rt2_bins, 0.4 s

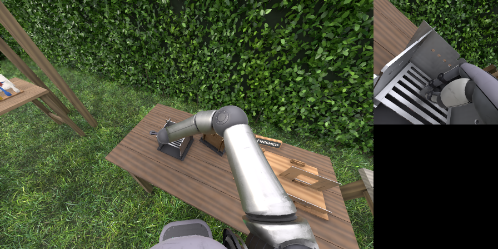R 567 20 895, 13 8 -99, 81 -58 7, 0, tips 13 34 104, 21 44 106, 5 45 105, -9 36 47. Base. Camera 130 -8 1496, 66 -6 -75, -9 -100 0

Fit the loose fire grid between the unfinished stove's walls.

0 127 129 122 130 126 133 254 128 128 128 128 128 128 128 128 128 128 128 128 128 128 128
